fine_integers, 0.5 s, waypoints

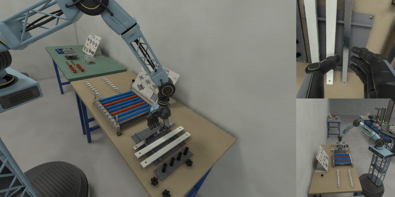R 503 -612 922, 0 0 -100, 29 96 0, 29, tips 0 -27 176, 30 25 178, 0 25 178, -30 24 178. Base. Camera -107 -816 1519, 76 37 -53, 49 -87 10
50280,-61170,92198,-4640,-31069,21,2860,0,-2711,17606,3034,2473,17798,0,2479,17821,-3034,2414,17834,0,0,0

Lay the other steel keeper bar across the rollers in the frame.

50416,-60975,87938,-4640,-31065,14,2861,0,-2701,17614,3034,2433,17794,0,2531,17815,-3034,2406,17840,-1,-2,1
